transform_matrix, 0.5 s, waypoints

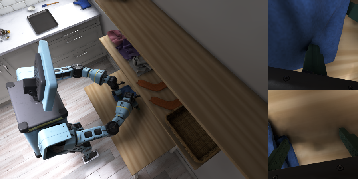R 636 -133 818, 27 -3 -96, 0 -100 3, 100. L 549 -18 825, 5 -44 -90, -2 -90 44, 0. Base. Camera 287 -699 2236, 26 43 -87, 85 -53 -1
right matrix: 0.962 -0.002 0.274 0.636 0.005 -1.000 -0.027 -0.133 0.274 0.028 -0.961 0.818; gripper: 0.100
left matrix: 0.998 -0.023 0.053 0.549 0.003 -0.897 -0.443 -0.018 0.058 0.442 -0.895 0.825; gripper: 0.000
base: 0.000 0.000 0.000

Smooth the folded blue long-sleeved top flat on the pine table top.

right matrix: 0.964 0.005 0.265 0.636 0.013 -0.999 -0.031 -0.134 0.265 0.033 -0.964 0.816
left matrix: 0.999 -0.018 0.045 0.542 0.003 -0.899 -0.437 -0.019 0.049 0.437 -0.898 0.824
